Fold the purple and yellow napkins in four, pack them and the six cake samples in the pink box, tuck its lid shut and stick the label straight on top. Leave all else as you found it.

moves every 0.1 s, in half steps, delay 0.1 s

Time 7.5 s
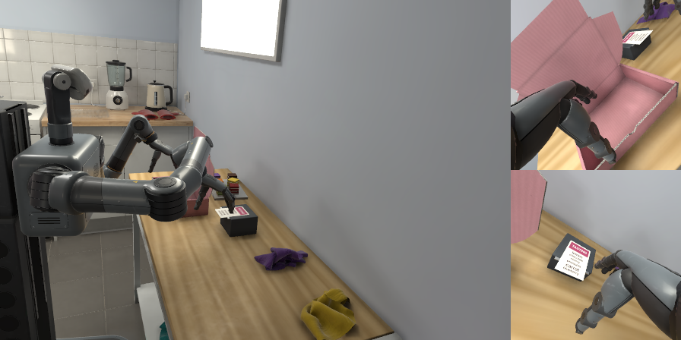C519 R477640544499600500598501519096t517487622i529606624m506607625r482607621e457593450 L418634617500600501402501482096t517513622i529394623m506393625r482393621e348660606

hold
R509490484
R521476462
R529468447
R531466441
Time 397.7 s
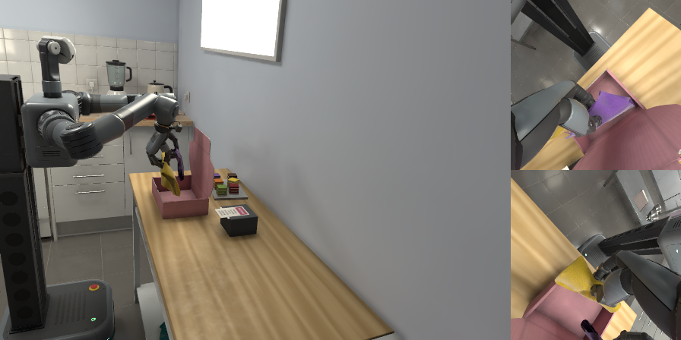C519 R426615580534585542420549465000t516545620i524558624m506558623r487554621e387575497 L427618632562576519570435531000t517456621i525441625m506442624r487448621e363580694

L518536502506490487500
L518534502507492488500
L512532504506494491500
L507530503503498493500
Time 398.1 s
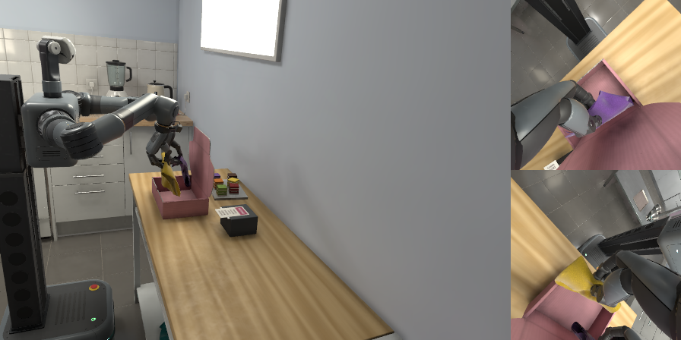C519 R426615580534585542420549465000t516545620i524558624m506558623r487554621e387575497 L432626633567569527561428532000t517456621i525441625m506442624r487448621e364583693

L504528502503500493500
L502528503503500493500
L503528505503500493500
L505528504503500493500
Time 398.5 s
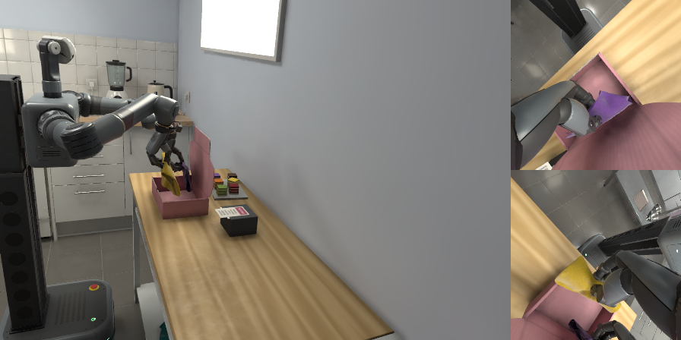C519 R426615580534585542420549465000t516545620i524558624m506558623r487554621e387575497 L433633634570565529557424531000t517456621i525441625m506442624r487448621e363586693

L505528504503500493500
L504528502502502496500
L499524503
L497520502
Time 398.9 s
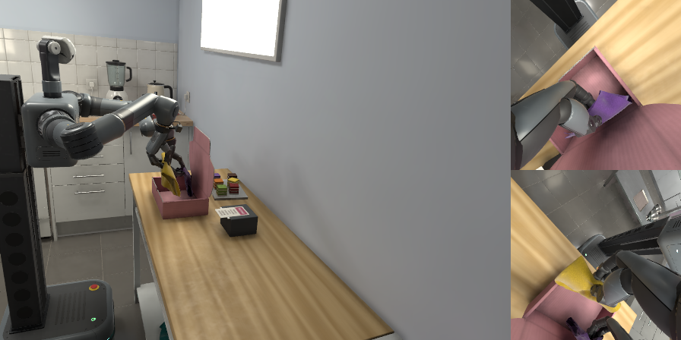C519 R426615580534585542420549465000t516545620i524558624m506558623r487554621e387575497 L435639635573561530554421529000t517456621i525441625m506442624r487448621e363589693

L494518502498502504500
L494518502
L495518503498502504500
L494518502498502504500
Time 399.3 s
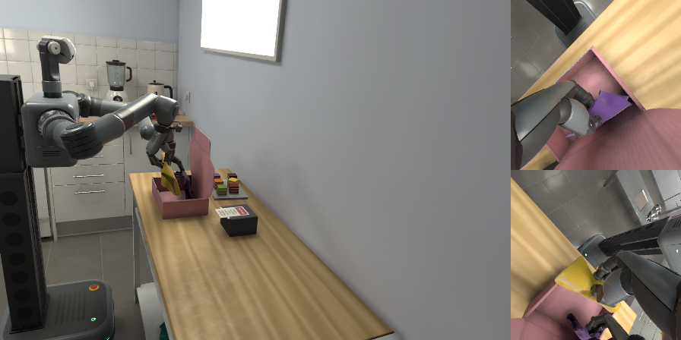C519 R426615580534585542420549465000t516545620i524558624m506558623r487554621e387575497 L434643635572563529556422529000t517456621i525441625m506442624r487448621e362591694

L493514500497502507500
L491512497497502509500
L491512497495502511500
L489514498494502509500
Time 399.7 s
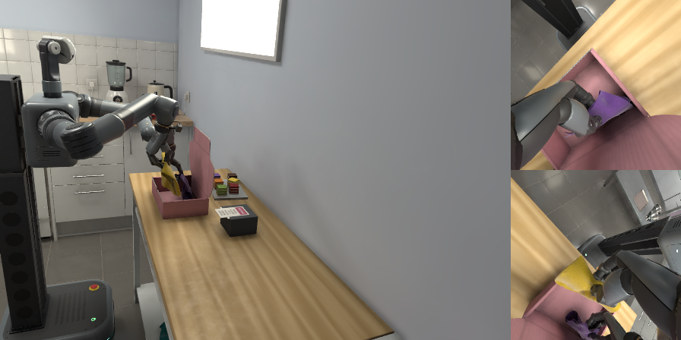C519 R426615580534585542420549465000t516545620i524558624m506558623r487554621e387575497 L432647635569567527560426530000t517456621i525441625m506442624r487448621e362592694

L489514498496502508500
L489512498497502509500
L489512498495502511500
L489512498495502511500
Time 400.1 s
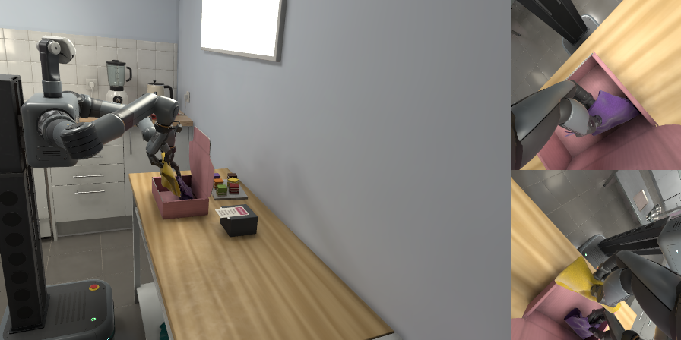C519 R426615581534585542420549465000t516545620i524558624m506558623r487554621e387575497 L429650635565572523566431531000t517456621i525441625m506442624r487448621e361594695

L490514499497502509500
L490512499496502508500
L494506499496500505500
hold
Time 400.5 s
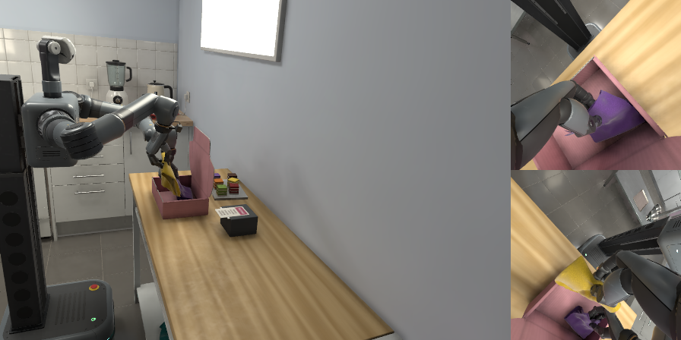C519 R426615580534585542420549465000t516545620i524558624m506558623r487554621e387575497 L427653634560578519571437533000t517456621i525441625m506442624r487448621e361595695

L499500498
hold
L500500500
hold
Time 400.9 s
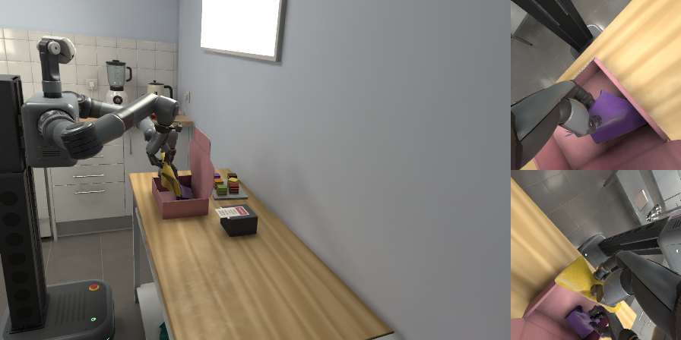C519 R426615580534585542420549465000t516545620i524558624m506558623r487554621e387575497 L427654634559578519571438533000t517456621i525441625m506442624r487448621e361596695

hold
L501500502
hold
L500500500
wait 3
L496504501497500507500
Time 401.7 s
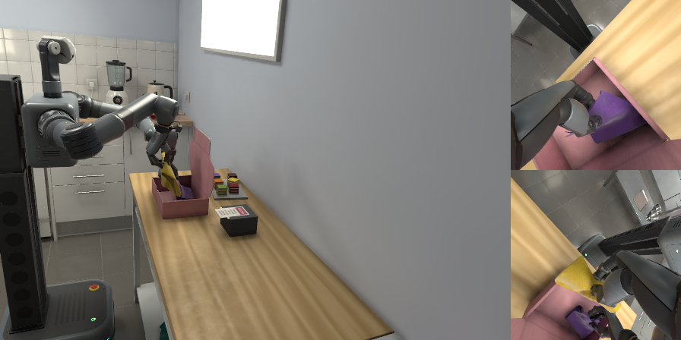C519 R426615580534585542420549465000t516545620i524558624m506558623r487554621e387575497 L427654634559578519571438533000t517456621i525441625m506442624r487448621e361596695

L492510498496500515500
L491512497494500516500
L491512497494500516500
L490512499494498516500
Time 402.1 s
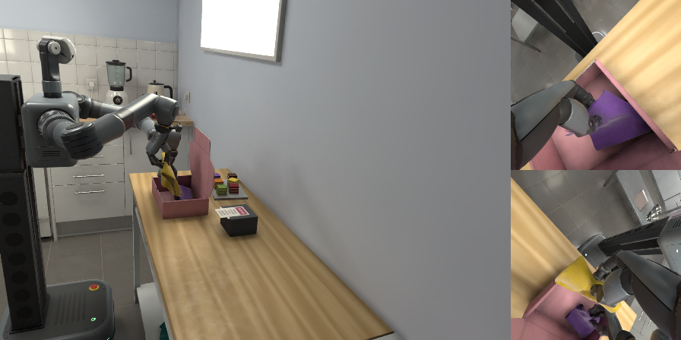C519 R426615580534585542420549465000t516545620i524558624m506558623r487554621e387575497 L425656633551584516577447535000t517456621i525441625m506442624r487448621e361597694

L490512499494498516500
L493510497494500516500
L495510496496500515500
L493510497497498514500
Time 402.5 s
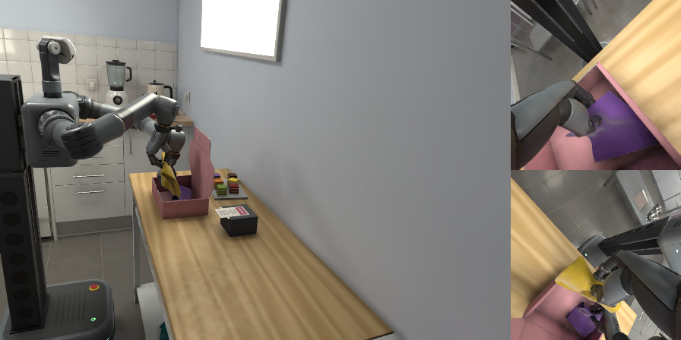C519 R426615581534585542420549465000t516545620i524558624m506558623r487554621e387575497 L423658633540591512582458538000t517456621i525441625m506442624r487448621e362598692

L494508499496498512500
L494508499496500512500
L496508498498500511500
L496504498
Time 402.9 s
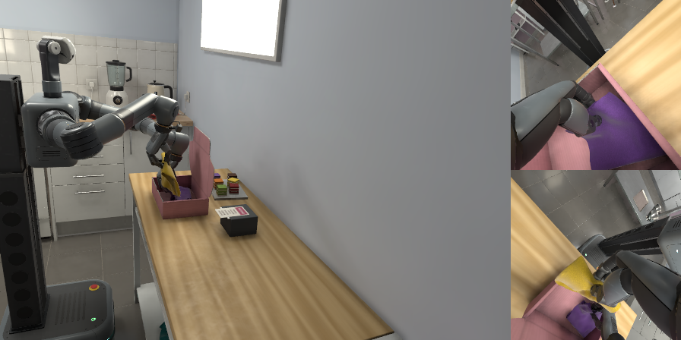C519 R426615581534585542420549465000t516545620i524558624m506558623r487554621e387575497 L421661632531594510586467540000t517455621i525441625m506442624r487448621e363600689

L499502498499500503500
hold
hold
hold
hold
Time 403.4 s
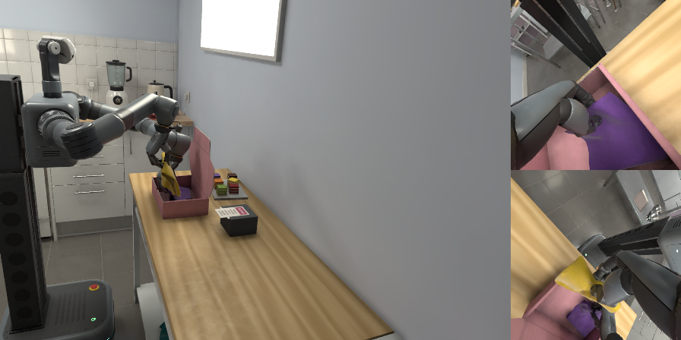C519 R426615580534585542420549465000t516545620i524558624m506558623r487554621e387575497 L421661632529595510586469540000t517455621i525441625m506442624r487448621e363600688

hold
L496504501501496502500
L493508500501494504500
L492510498501494504500
L492510496501494504500t504478489
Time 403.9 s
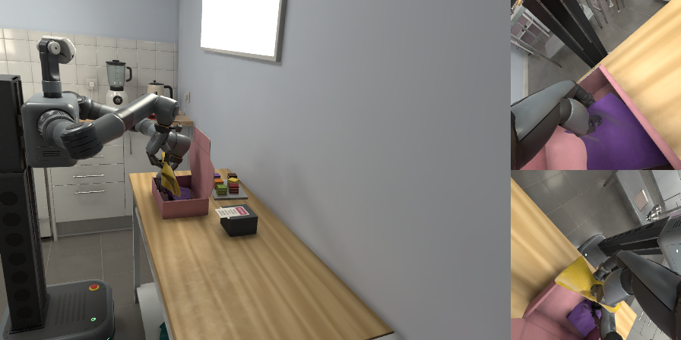C519 R426615580534585542420549465000t516545620i524558624m506558623r487554621e387575497 L420662632527596511586471542000t517455621i525441625m506442624r487448621e363600688

Lt503484493i499515494m500507497r500499500
Lt501499500i500506498m500502499r500494501
Lt500510502i500499499m500498500r499492500
Lt500511503i500499500
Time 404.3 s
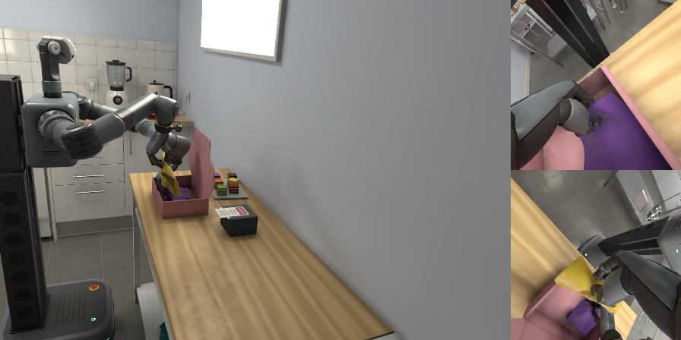C519 R426615580534585542420549465000t516545620i524558624m506558623r487554621e387575497 L419663631525596512585472544000t517457621i525441625m506442624r487445621e363601688

Lt500511502i500498500m500497500
Lt500507501i500497500m500497500r500497500
Li500497500m500497500r500497500
L500498500e501492502
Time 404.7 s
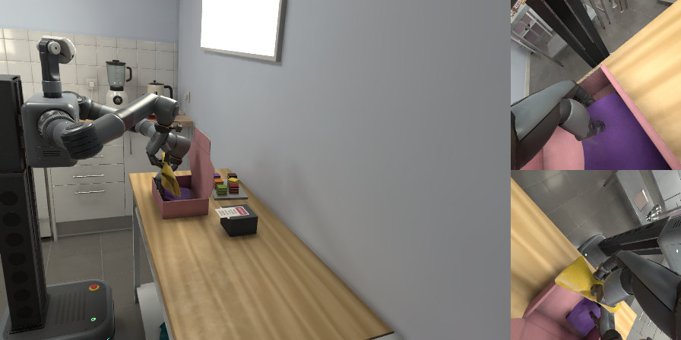C519 R426615580534585542420549465000t516545620i524558624m506558623r487554621e387575497 L419663631525596512585472544013t517468624i525439624m506439624r486439621e363601688

L500496500t500503500i500496500m500497500r500496500
Li500497500m500497500
L498498501t500504500i500496500m500496500r500496500
Lt500503500
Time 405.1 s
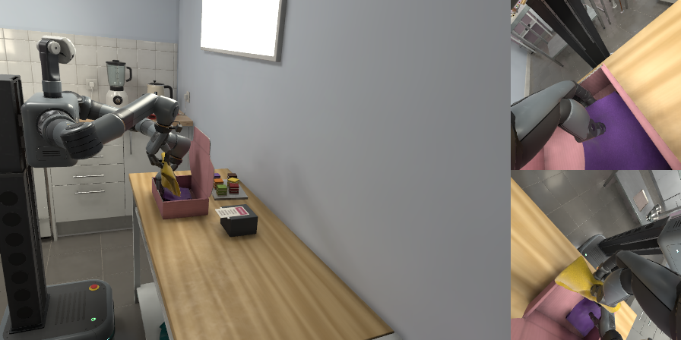C519 R426615580534585542420549465000t516545620i524558624m506558623r487554621e387575497 L419663631525596512585472544019t517471624i525435624m506436624r486435621e363600688

L500498500
L500498500
L499492498
L497488499t500501500i500499500m500499500r500499500
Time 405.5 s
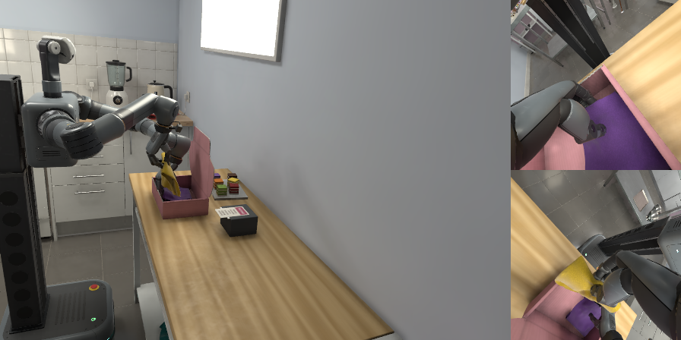C519 R426615580534585542420549465000t516545620i524558624m506558623r487554621e387575497 L419662632525596512585472544024t517473624i525433624m506433624r486433621e363600688

L494486499
L494484499
L496484498m500499500
L496486498m500498500r500499500
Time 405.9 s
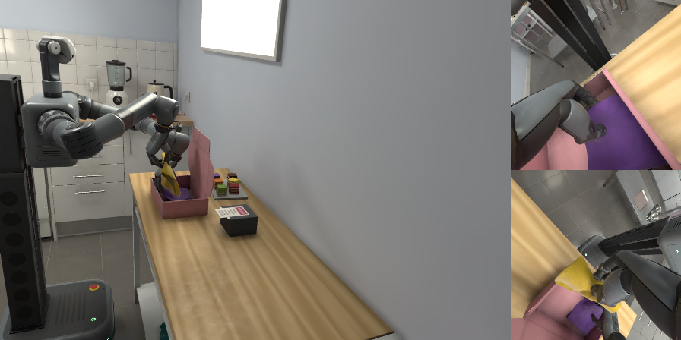C519 R426615580534585542420549465000t516545620i524558624m506558623r487554621e387575497 L418659631526596512585472544025t517474624i525433624m506433624r486432621e363599689

L496486498m500498501
L496484498t500501500i500499500
L494480499
L494476499
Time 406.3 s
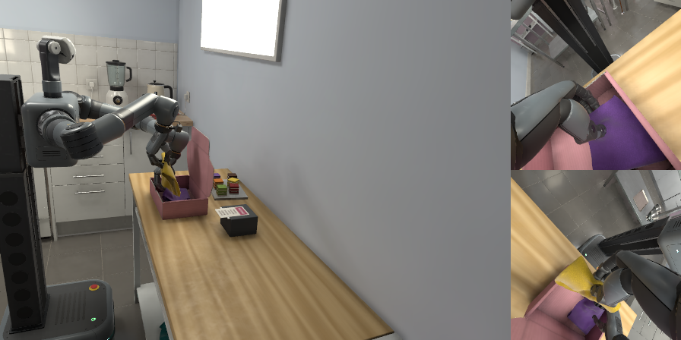C519 R426615580534585542420549465000t516545620i524558624m506558623r487554621e387575497 L417656631525596512585472544027t517474624i525432624m506431625r485431621e363598689

L494476499
L496474498
L496474498m500501499
L494474499t500501500m500500499r500499500
